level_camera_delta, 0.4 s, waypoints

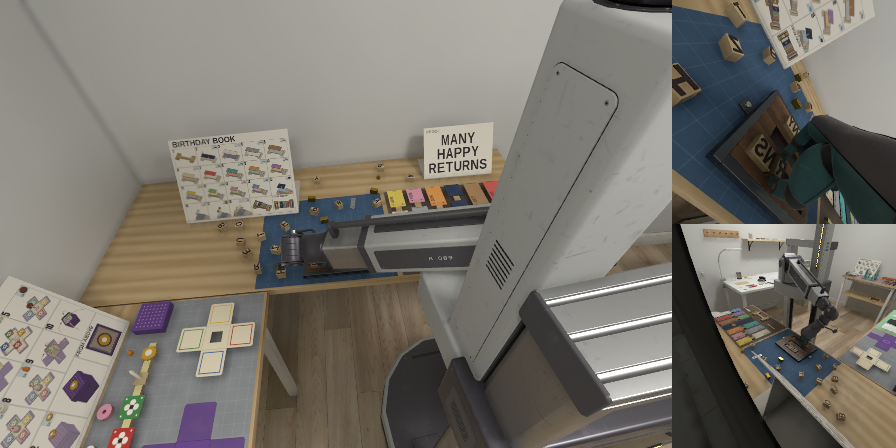R -95 815 628, 39 92 1, -4 1 100, 6, tips 15 28 122, 16 65 123, 7 32 71, -8 28 65, -17 31 57. Base. Camera 848, -6 72 69, 100 8 0

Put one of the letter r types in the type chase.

R497503499500500500494t502520494i503481495m500500500r500500499l500500501 B500500500
